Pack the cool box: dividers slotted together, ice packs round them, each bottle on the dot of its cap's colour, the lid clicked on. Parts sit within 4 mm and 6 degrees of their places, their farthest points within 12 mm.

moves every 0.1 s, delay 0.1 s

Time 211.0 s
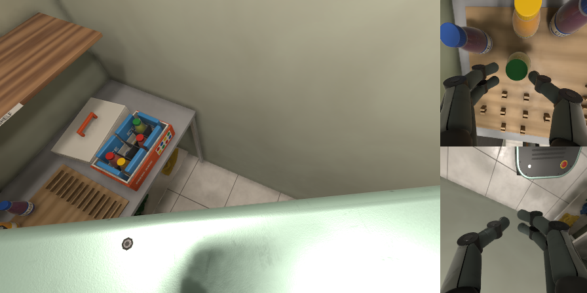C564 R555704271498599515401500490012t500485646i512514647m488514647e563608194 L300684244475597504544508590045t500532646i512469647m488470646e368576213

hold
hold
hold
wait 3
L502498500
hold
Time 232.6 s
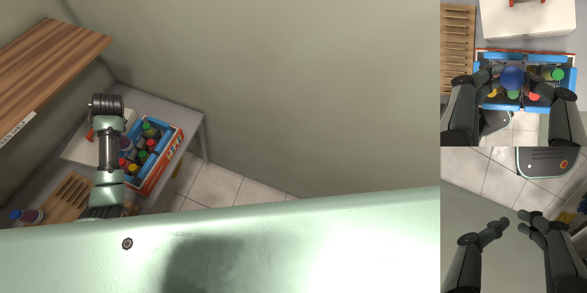C564 R555704271498599515401500490012t500485646i512514647m488514647e563608194 L399655339461591513540504592025t500521644i512480646m488478646e429621254

hold
L500498498
hold
hold
L500498499
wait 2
L500508499
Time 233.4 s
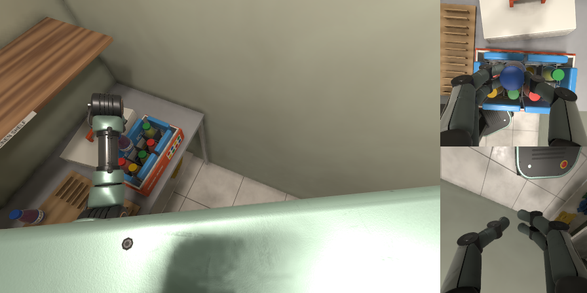C564 R555704271498599515401500490012t500485646i512514647m488514647e563608194 L399655339461591513540504592025t500521644i512480646m488478646e428621254

L499519500i500526488
L499535499
L500544499
L501551498
L501549499
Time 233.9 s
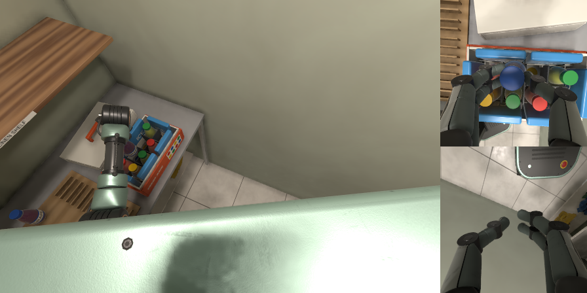C564 R555704271498599515401500490012t500485646i512514647m488514647e563608194 L398674339461591513540504592025t500521644i512480646m488478646e430621253

L501537499
L500524499
L500514499
L500508499
L500503499
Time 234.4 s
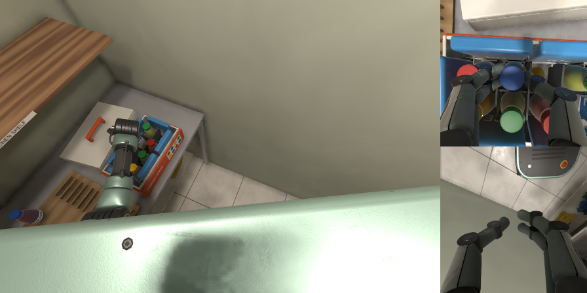C564 R555704271498599515401500490012t500485646i512514647m488514647e562608194 L398687339461591513540504592025t500521644i512480646m488478646e430621253

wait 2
Lt500483494i500514495m500513496
Lt500501500i500501500m500501500
Lt500501500i500499500m500499500
L500497499t500502500i500497500m500497500
L500491499t500502500i500496500m500496500
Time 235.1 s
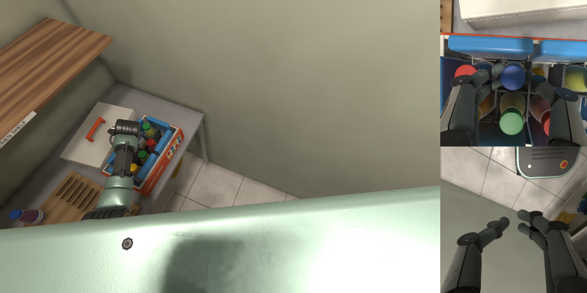C564 R555704271498599515401500490012t500485646i512514647m488514647e562608194 L398687339461591513540504592029t500524645i512479646m488477646e430621253

L500484498t500506500i500492500m500493500
L498478496501499500500t500508500i500493500
L493477493t500505500
L482480485501498501500
L471485476501497501500
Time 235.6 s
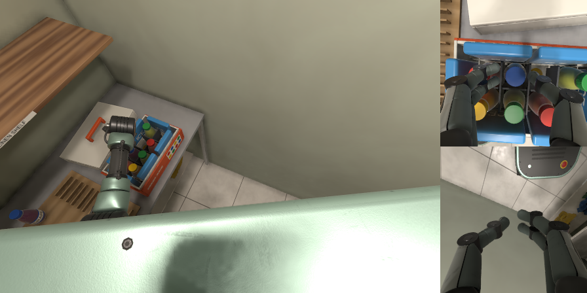C564 R555704271498599515401500490012t500485646i512514647m488514647e562608194 L396678337461591514539503592044t500532645i512470646m488470646e427622249

L460491468502496501500
L456498464503496501500
L455504460503496500500
L456508459502496500500
L459511459501497500500
